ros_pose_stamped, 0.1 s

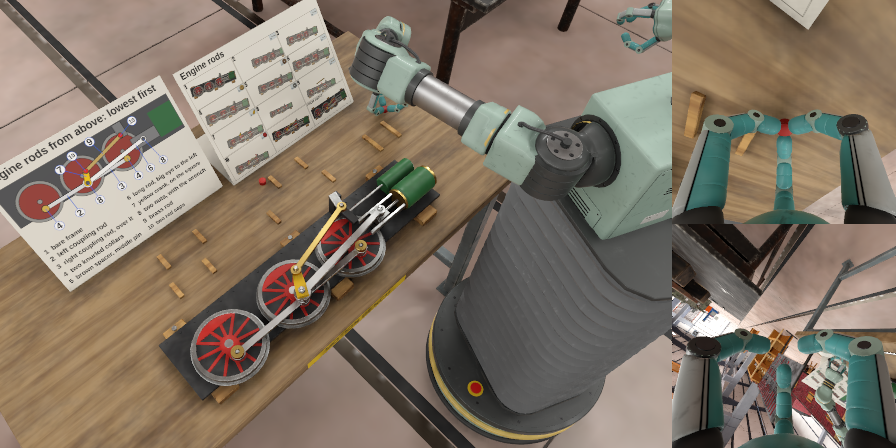R 469 -313 211, 74 36 -57, -53 83 -16, 34, tips 0 -25 133, 22 13 133, -21 12 133. L 573 277 19, 0 0 -100, 100 -10 0, 12, tips 0 14 132, 11 -6 132, -13 -7 132. Base. Camera -370 743 1071, 51 -18 -84, -33 -94 0
right_pose: {position: {x: 0.4686, y: -0.3129, z: 0.2110}, orientation: {x: -0.281, y: 0.842, z: 0.058, w: 0.457}}
right_gripper: {position: 0.0336}
right_thumb: {thumb_x: 0.0000, thumb_y: -0.0250, thumb_z: 0.1325}
right_index: {index_x: 0.0215, index_y: 0.0125, index_z: 0.1329}
right_middle: {middle_x: -0.0212, middle_y: 0.0123, middle_z: 0.1329}
left_pose: {position: {x: 0.5725, y: 0.2769, z: 0.0194}, orientation: {x: 0.741, y: 0.671, z: 0.001, w: 0.001}}
left_gripper: {position: 0.0121}
left_thumb: {thumb_x: 0.0000, thumb_y: 0.0143, thumb_z: 0.1319}
left_index: {index_x: 0.0112, index_y: -0.0063, index_z: 0.1323}
left_middle: {middle_x: -0.0132, middle_y: -0.0072, middle_z: 0.1323}
base: {forward: 0.0000, left: 0.0000, turn_left: 0.000}

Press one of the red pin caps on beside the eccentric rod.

right_pose: {position: {x: 0.4687, y: -0.3131, z: 0.2109}, orientation: {x: -0.282, y: 0.842, z: 0.058, w: 0.457}}
right_gripper: {position: 0.0341}
right_thumb: {thumb_x: 0.0000, thumb_y: -0.0244, thumb_z: 0.1327}
right_index: {index_x: 0.0214, index_y: 0.0125, index_z: 0.1329}
right_middle: {middle_x: -0.0210, middle_y: 0.0128, middle_z: 0.1330}
left_pose: {position: {x: 0.5589, y: 0.2879, z: 0.0542}, orientation: {x: 0.729, y: 0.683, z: 0.023, w: 0.033}}
left_gripper: {position: 0.0000}
left_thumb: {thumb_x: 0.0000, thumb_y: 0.0101, thumb_z: 0.1297}
left_index: {index_x: 0.0031, index_y: -0.0023, index_z: 0.1271}
left_middle: {middle_x: -0.0043, middle_y: -0.0022, middle_z: 0.1263}
